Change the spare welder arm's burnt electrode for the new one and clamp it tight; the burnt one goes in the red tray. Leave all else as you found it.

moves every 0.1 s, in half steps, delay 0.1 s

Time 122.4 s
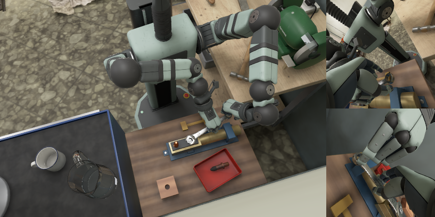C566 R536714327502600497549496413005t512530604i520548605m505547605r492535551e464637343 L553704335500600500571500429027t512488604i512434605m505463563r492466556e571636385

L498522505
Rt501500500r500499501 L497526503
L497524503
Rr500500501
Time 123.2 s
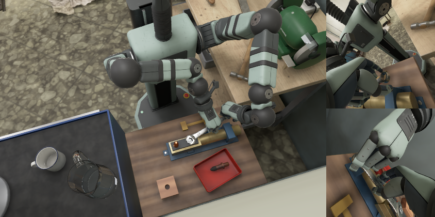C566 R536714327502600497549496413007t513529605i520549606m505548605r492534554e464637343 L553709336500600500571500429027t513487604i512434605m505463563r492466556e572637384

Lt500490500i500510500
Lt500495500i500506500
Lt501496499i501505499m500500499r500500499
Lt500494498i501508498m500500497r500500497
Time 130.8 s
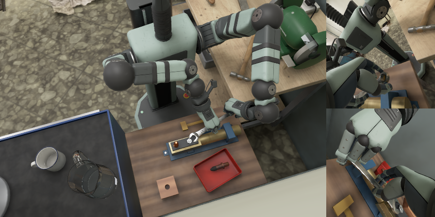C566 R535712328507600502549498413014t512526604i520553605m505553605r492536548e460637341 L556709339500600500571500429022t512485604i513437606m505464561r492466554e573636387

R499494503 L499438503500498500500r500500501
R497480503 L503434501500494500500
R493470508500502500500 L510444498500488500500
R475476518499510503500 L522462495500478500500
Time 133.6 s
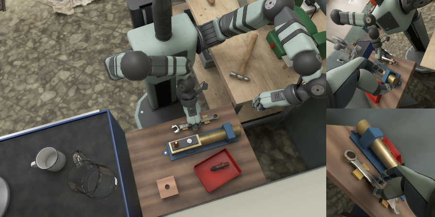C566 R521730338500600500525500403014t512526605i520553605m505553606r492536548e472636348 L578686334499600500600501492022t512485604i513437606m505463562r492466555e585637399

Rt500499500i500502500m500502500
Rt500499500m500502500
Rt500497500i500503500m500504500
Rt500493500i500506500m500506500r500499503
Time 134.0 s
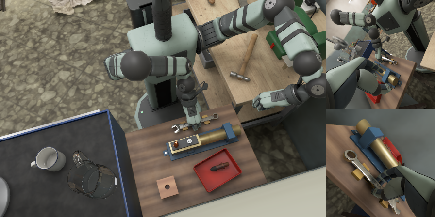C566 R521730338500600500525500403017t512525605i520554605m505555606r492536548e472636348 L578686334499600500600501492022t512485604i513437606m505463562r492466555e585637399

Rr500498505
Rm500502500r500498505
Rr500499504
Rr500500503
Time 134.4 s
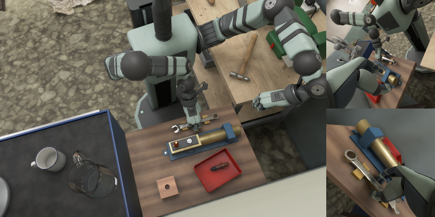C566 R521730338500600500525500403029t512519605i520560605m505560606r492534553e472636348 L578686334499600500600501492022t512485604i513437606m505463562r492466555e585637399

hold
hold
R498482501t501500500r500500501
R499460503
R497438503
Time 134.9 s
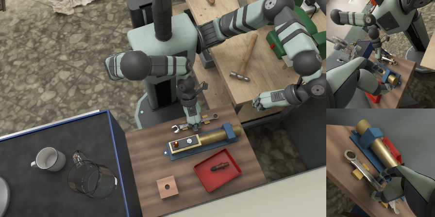C566 R521729338500600500525500403029t512518605i520560605m505560606r492534555e471635349 L578686334499600500600501492022t512485604i513437606m505463562r492466555e585637399

R497422503e456474513
R498414501
R496412500
R485418496 L498498501
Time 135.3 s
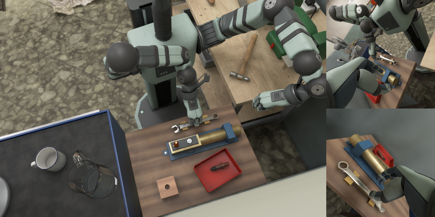C566 R521713338500600500525500403029t513518605i520560605m505560606r492534556e461629352 L578686334499600500600501492022t512485604i513437606m505463562r492466555e585637399

R470426492
R449438484
R430450477
R420456473e413504491
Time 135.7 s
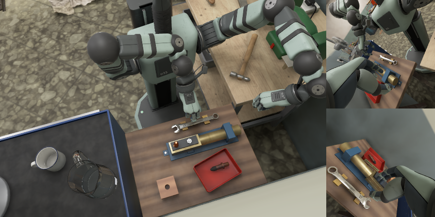C566 R515697336500600500525500403029t513518605i520560605m505560606r492534556e448625356 L578686334499600500600501492022t512485604i513437606m505463562r492466555e585637399

R421462472
R451476483
R482492495
hold
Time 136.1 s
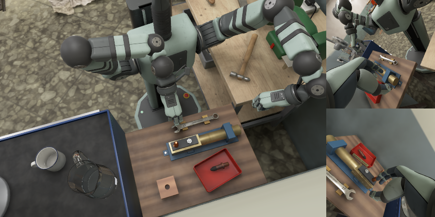C566 R500690330500600500525500403029t513518605i520560605m505560606r492534556e431626355 L577686334499600500600501492022t512485604i513437606m505463562r492466555e585637399

hold
hold
hold
hold
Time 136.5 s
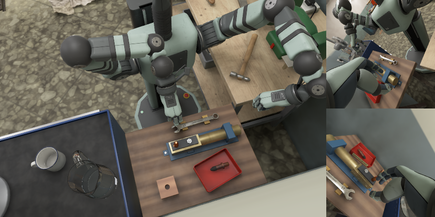C566 R500690330500600500525500403029t513518605i520560605m505560606r492534556e431626355 L578686334499600500600501492022t512485604i513437606m505463562r492466555e585637399

hold
R497500503
hold
hold
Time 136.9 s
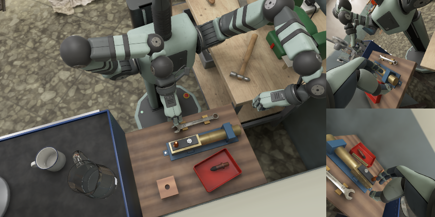C566 R500690330500600500525500403029t513518605i520560605m505560606r492534556e431626355 L578686334499600500600501492022t512485604i513437606m505463562r492466555e585637399

R498498501
hold
hold
hold
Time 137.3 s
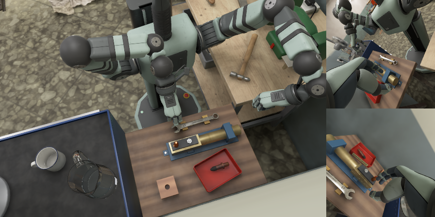C566 R500690330500600500525500403029t513518605i520560605m505560606r492534556e431626355 L578686334499600500600501492022t512485604i513437606m505463562r492466555e585637399

done
